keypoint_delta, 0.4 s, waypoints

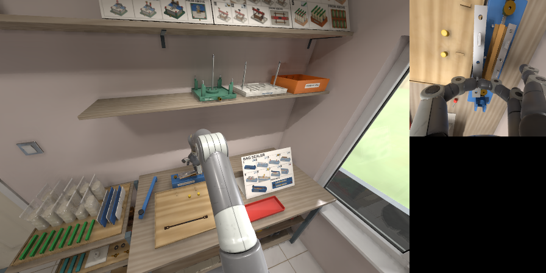R -64 753 725, -2 100 3, -44 -4 90, 0, tips 0 -13 157, 30 98 175, 0 9 159, -30 94 176. Base. Camera 886, 0 53 85, 100 0 0

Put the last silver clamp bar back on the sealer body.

R490532512499499500505499502t500515490i500500500m500475483r500500500 B500500500
